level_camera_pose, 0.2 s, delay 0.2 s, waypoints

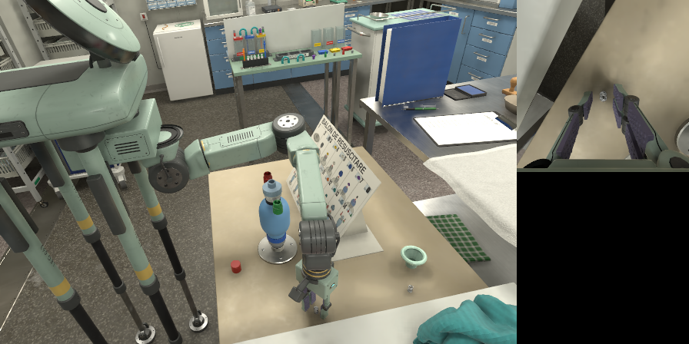R 74 740 467, 0 100 0, -70 0 71, 34. Base. Camera 767, -5 57 82, 100 10 0
R518685367500600500430500571034 B500500500

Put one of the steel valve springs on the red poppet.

R518685367500600500430500571008
